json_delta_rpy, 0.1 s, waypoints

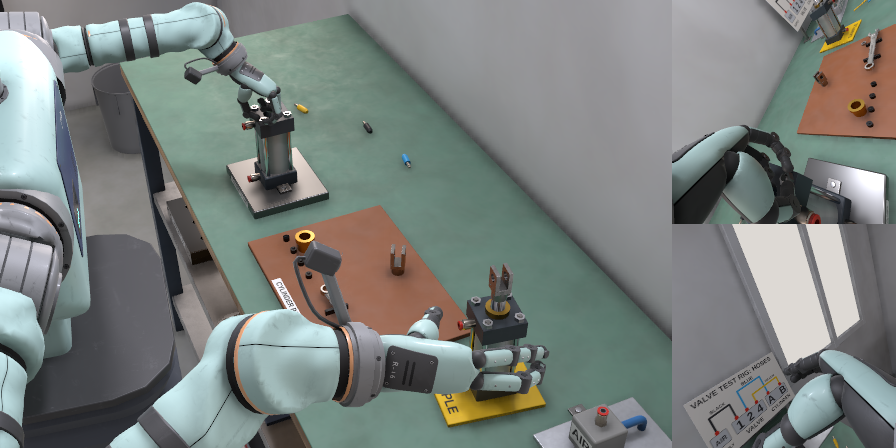R 409 -419 491, 72 57 -39, 63 -77 4, 81, tips 13 -10 103, 18 89 104, 3 90 105. L 366 486 163, 1 0 -100, -90 43 -1, 1, tips 11 -28 91, 21 -46 92, 6 -37 59. Base. Camera 161 -938 1066, 18 76 -62, 97 -25 -3

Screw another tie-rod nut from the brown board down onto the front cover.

{"right": {"position": {"x": 1.7, "y": 0.9, "z": -0.1}, "rotation": {"roll": -0.1, "pitch": 0.0, "yaw": 0.0}}, "left": {"position": {"x": 0.8, "y": -0.2, "z": -1.9}, "rotation": {"roll": -0.1, "pitch": 0.1, "yaw": 0.0}, "grip": 0.03, "thumb": {"thumb_x": -4.4, "thumb_y": 1.1, "thumb_z": -1.0}, "index": {"index_x": 2.6, "index_y": -3.1, "index_z": -0.9}, "middle": {"middle_x": 0.0, "middle_y": 0.0, "middle_z": -0.8}}, "base": {"forward": 0.1, "left": 0.0, "turn_left": 0.0}}
